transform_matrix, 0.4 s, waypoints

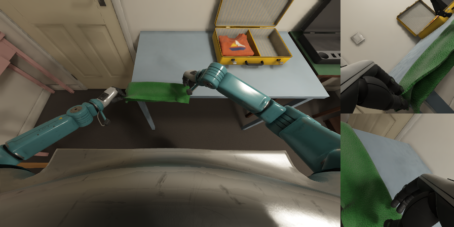R 506 -90 55, 3 1 -100, 92 38 4, 24, tips 15 27 124, 21 67 125, 4 66 125. L 466 265 20, 46 -22 -86, -78 36 -51, 0, tips 16 -40 126, 23 -54 127, 4 -48 126. Base. Head 1 66. Camera 130 1 553, 41 0 -91, 1 -100 0
right matrix: -0.385 0.922 0.034 0.506 0.923 0.385 0.013 -0.090 -0.001 0.036 -0.999 0.055; gripper: 0.024; thumb: 0.015 0.027 0.124; index: 0.021 0.067 0.125; middle: 0.004 0.066 0.125
left matrix: -0.426 -0.779 0.460 0.466 -0.905 0.365 -0.220 0.265 0.004 -0.510 -0.860 0.020; gripper: 0.000; thumb: 0.016 -0.040 0.126; index: 0.023 -0.054 0.127; middle: 0.004 -0.048 0.126
base: 0.000 0.000 0.000
head: 0.009 1.153

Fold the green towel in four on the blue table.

right matrix: -0.385 0.923 -0.020 0.518 0.923 0.385 -0.007 -0.081 0.002 -0.021 -1.000 0.030; thumb: 0.015 0.026 0.124
left matrix: -0.426 -0.779 0.460 0.466 -0.905 0.365 -0.221 0.266 0.004 -0.511 -0.860 0.020; thumb: 0.016 -0.060 0.119; index: 0.020 -0.040 0.121; middle: 0.005 -0.043 0.123
